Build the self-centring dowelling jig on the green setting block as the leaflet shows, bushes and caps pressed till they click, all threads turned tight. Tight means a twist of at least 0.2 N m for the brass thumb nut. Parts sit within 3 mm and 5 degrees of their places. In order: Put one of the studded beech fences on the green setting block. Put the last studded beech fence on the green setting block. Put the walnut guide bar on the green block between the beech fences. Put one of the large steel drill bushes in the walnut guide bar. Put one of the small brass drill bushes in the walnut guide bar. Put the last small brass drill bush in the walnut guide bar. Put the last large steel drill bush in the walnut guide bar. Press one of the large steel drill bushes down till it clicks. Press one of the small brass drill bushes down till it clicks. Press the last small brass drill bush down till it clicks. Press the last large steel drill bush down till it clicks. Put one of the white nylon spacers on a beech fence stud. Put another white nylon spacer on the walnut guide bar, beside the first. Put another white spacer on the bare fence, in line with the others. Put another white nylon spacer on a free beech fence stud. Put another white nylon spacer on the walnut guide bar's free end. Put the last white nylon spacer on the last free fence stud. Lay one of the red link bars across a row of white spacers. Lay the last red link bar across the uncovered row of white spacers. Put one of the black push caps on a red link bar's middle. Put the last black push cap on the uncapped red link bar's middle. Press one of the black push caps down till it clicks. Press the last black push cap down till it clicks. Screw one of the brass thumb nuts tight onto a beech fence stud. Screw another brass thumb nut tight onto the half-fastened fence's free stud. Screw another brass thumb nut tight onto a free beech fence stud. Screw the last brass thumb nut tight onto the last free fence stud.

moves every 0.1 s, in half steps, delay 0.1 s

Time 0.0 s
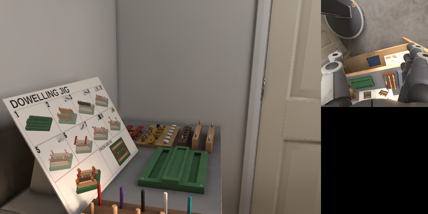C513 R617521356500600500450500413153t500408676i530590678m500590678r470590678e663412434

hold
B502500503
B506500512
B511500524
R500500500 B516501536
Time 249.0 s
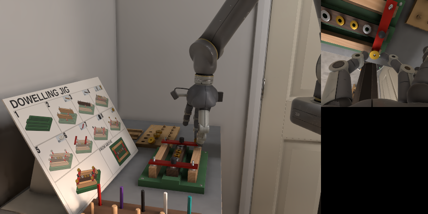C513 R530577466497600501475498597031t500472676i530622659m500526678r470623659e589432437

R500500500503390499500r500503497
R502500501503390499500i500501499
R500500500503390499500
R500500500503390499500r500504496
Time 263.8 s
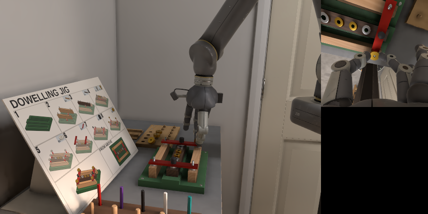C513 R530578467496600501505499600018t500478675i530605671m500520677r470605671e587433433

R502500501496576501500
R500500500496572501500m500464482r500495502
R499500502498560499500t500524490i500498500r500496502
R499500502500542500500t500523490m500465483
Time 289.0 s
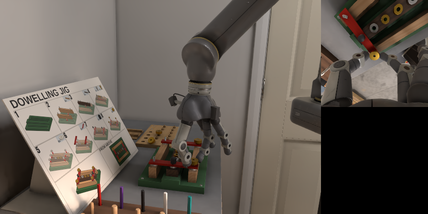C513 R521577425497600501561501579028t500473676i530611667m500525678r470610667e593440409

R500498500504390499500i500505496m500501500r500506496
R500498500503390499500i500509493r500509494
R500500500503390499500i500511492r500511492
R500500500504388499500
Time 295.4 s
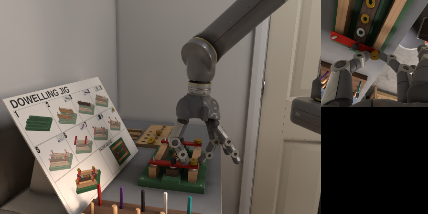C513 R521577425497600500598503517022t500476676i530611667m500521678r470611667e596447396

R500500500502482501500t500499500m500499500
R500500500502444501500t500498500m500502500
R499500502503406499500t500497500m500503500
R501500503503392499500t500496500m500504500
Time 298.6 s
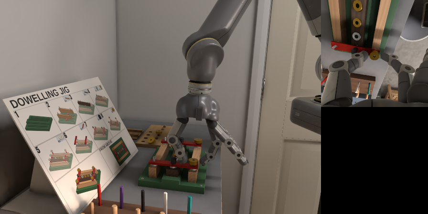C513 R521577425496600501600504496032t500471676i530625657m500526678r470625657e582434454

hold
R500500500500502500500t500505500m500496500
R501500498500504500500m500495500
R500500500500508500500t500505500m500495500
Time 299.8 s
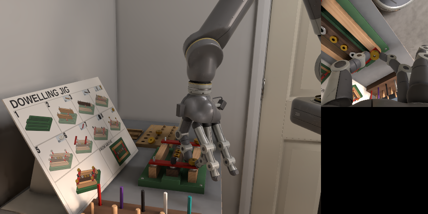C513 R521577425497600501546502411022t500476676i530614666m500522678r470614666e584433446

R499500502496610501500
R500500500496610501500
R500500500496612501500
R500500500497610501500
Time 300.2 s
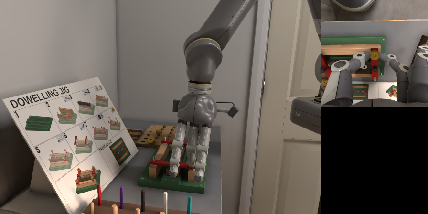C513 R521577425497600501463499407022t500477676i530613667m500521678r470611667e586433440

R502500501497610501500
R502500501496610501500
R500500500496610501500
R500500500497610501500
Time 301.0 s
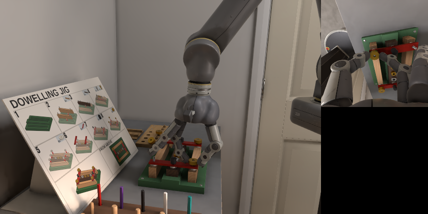C513 R521577425497600501414497551022t500477676i530613667m500522678r470611667e589434426

R502500501497610501500
R502498501497610501500
R500500500497610501500
R500500500497610501500e512518449
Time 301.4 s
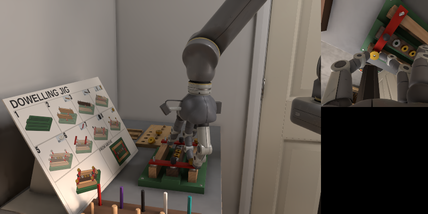C513 R521577425497600501493499600022t500476676i530613667m500521678r470611667e592437416

R500500500496610501500
R500500500495610502500
R500500500497610501500
R500500500497610501500
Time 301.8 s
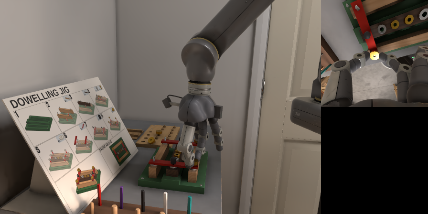C513 R521577425497600500563502578022t500476676i530613667m500521678r470611667e593440407

R500500500497602501500
R500500500497564501500
hold
hold
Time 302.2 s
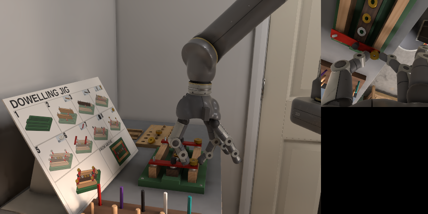C513 R521577425496600501598504518022t500476676i530613667m500521678r470611667e596447397

hold
R500498500501494498500t500502500i500502498m500498500
R500498500501482498500t500501500i500501500m500500501
R500500500502446501500t500499500m500502500
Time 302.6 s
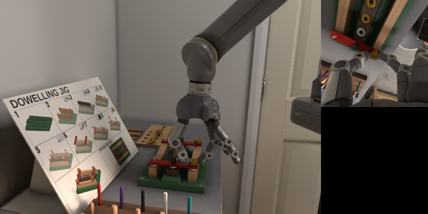C513 R521577425497600501598503519022t500476676i530612667m500521678r470611667e596446397

R501500503504410501500t500497500i500502499m500503500
R502500501504394499500t500496500m500503499
R500500500503392497500i500499501
R500500500503392499500i500499500
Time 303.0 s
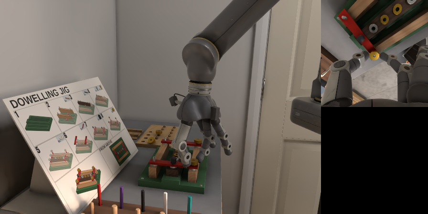C513 R521577425496600501570502571028t500473677i530614666m500524678r470611667e594441405

R500498500503394499500i500507495m500501500r500506495
R500498500504394499500i500510492r500510493
R500500500504394499500r500510492
R500500500503394499500i500505496r500508494
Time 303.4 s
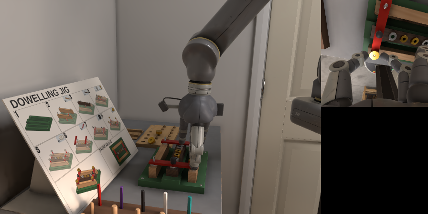C513 R521577425496600501495499600030t500472676i530614666m500525678r470616664e592437416

R499498502503394499500i500505496
R502500501503392499500i500505496r500503498
R500500500503392499500r500501499
R500500500504394499500i500504496
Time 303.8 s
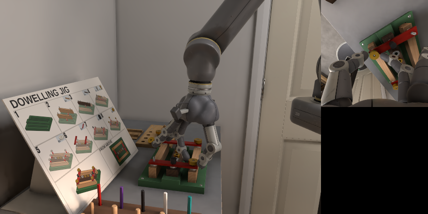C513 R521577425496600501422497563030t500472676i530620661m500525678r470624657e589434425

R500500500504394499500
R500500500503394497500r500503497
R500500500503394497500
R499500502503394499500
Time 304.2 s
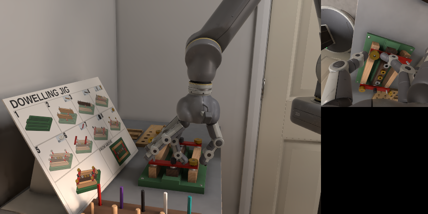C513 R521577425497600501401497485030t500472676i530624657m500525678r470622660e587433432

R502500501503394499500
R500500500504392499500
R500500500504392499500e495498520
R500498500503394499500
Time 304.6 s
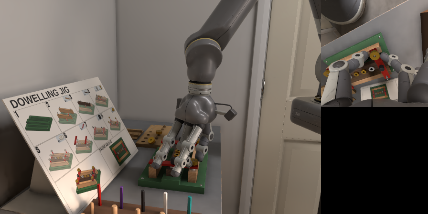C513 R521577425497600501445499417030t500472676i530624657m500525678r470622659e586433439

R500498500503394499500
R499500502503394499500
R500502500504394499500
R500500500504394499500
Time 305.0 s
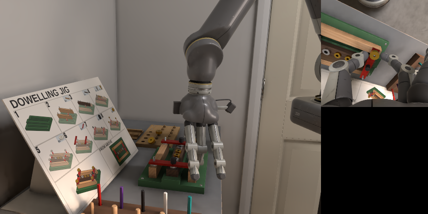C513 R521577425497600501524502403030t500472676i530624657m500525678r470622659e584433445

R500500500503392499500
R499500502503392499500
R499500502503402499500
R501500498503440499500
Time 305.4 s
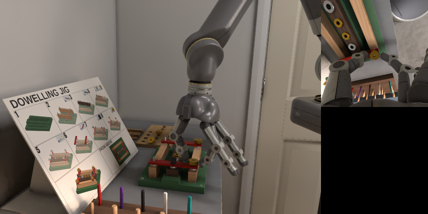C513 R521577425496600501588504453030t500472676i530624657m500525678r470622659e583433451

hold
R500500500500498500500
hold
hold
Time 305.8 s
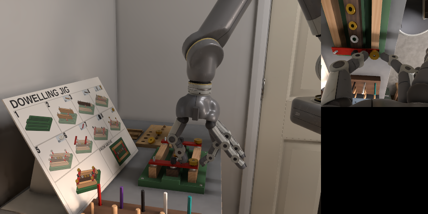C513 R521577425497600501598503479030t500472676i530624657m500525678r470622659e582434453

R500500500500504500500t500506499m500497500r500502498
R500500500500506500500m500496500
R500500500500506500500
R500500500500514500500t500501499m500500501
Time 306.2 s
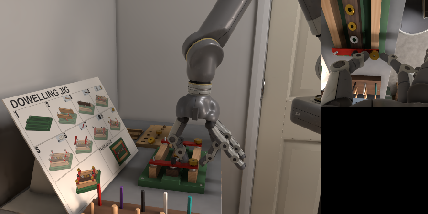C513 R521577425497600501597503477026t500475676i530624657m500524678r470622660e582434453

R500500500497552501500t500503499i500496503m500497499r500501499
R500498500497590501500i500494505r500499501
R502498501497604501500i500494505m500496499r500498502e510496465
R500500500496608501500t500503499i500495504r500498502
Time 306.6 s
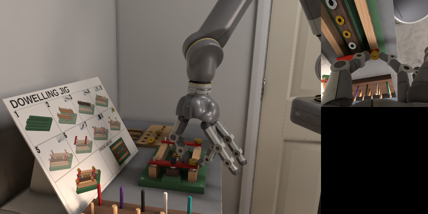C513 R521577425497600501581503442023t500477675i530621659m500522678r470620661e583433450

R500500500496608501500i500494505r500498502
R500500500497608501500i500494505r500498502
R500500500497608501500i500494504
R500500500496610501500
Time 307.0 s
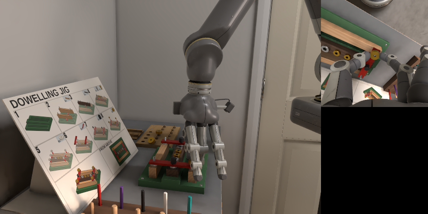C513 R521577425497600501511501401022t500477675i530615665m500522678r470618663e585433443

R500500500496612501500
R500500500497614501500
R500500500497614501500
R500500500496612501500
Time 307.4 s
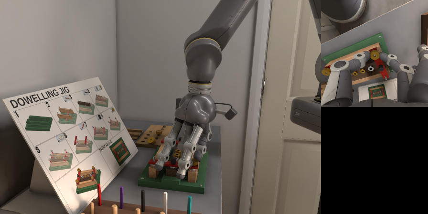C513 R521577425497600501431498427022t500477675i530611667m500523678r470616665e586433437

R500500500496612501500
R500500500497612501500e511504462
R500500500497612501500
R500500500497614503500
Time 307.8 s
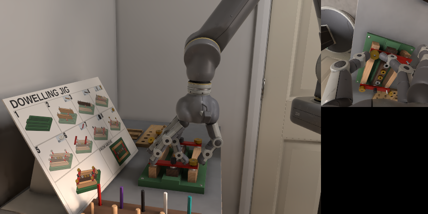C513 R521577425497600501400497506023t500477675i530611667m500523678r470615665e588433430

R500500500495614502500
R500500500496610501500
R500500500498578499500
R498500499500532500500
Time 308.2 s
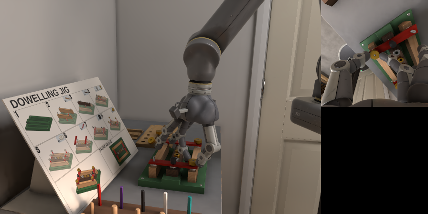C513 R521577425497600500441498581023t500477675i530611667m500523678r470615665e590435423

hold
hold
R500502500500500500500t500502500m500498499r500501499
R499504502500502500500t500501500m500499500r500501500
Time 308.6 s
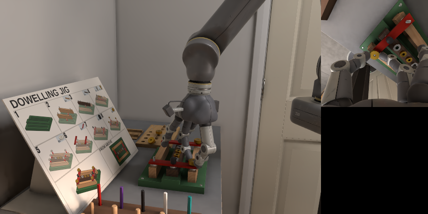C513 R521577425497600501453498588022t500477675i530611667m500522678r470615665e590435421

R499504502500504500500t500499500m500501500
R499504502500504500500t500497500m500503500r500501499
R499504502t500497500m500504500
Rm500503500
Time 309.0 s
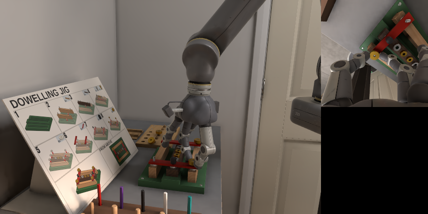C513 R521577425497600501455498590025t500476676i530611667m500523678r470615665e590436421

Rr500499501
hold
Rt500504500i500514490m500496500r500509492
Rm500495500
R501500498t500504500i500511491m500495500
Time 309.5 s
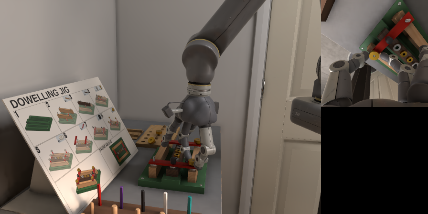C513 R521578425497600501456498590027t500475676i530618663m500524678r470619662e590436421

Rt500499500m500495500
Rt500509497i500499500m500485495r500499501
Rt500523490i500493506m500466483r500494505
Rt500534483m500453471r500493506
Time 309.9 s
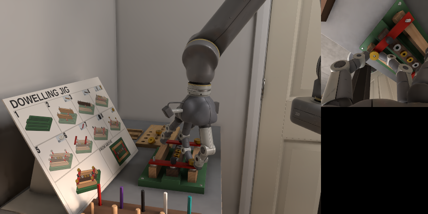C513 R521578425497600501456498590021t500476676i530623658m500520678r470624658e590436421

Rt500531485i500492506m500457474r500492506
R498498499500502500500t500530486i500492506r500492506
R498498499499510502500t500528487i500492506m500458476r500492506
R498500499497520501500t500527488i500492505m500459477r500492505
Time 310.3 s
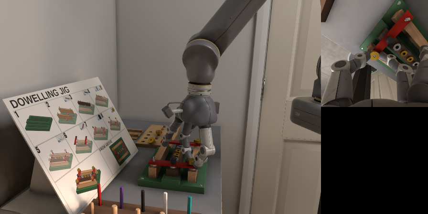C513 R521578425497600501458497591018t500479675i530613666m500520678r470614665e590436420

R500500500497544501500t500526488i500492505m500460478r500492505
R499498502497568501500t500525489i500492505m500461479r500492505
R500498500496578501500i500492505m500462480r500492505
R498500499496580501500t500524489i500492504r500492504
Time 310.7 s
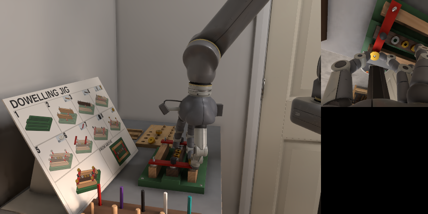C513 R521578425496600501496499600018t500479675i530604672m500520678r470605671e591437417

R499500502498578499500i500495502m500463481r500493504
R499498502497576501500t500524490i500497501r500494503
R500500500497560501500i500497501e508514467
R500498500497542501500
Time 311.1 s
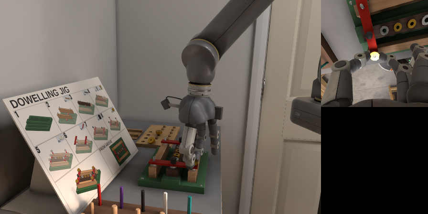C513 R521578425496600501552501586018t500478675i530597675m500520678r470597676e592439410

R500500500498528499500m500464482
R500500500500518500500t500523490m500465482r500499500
hold
Rm500466483
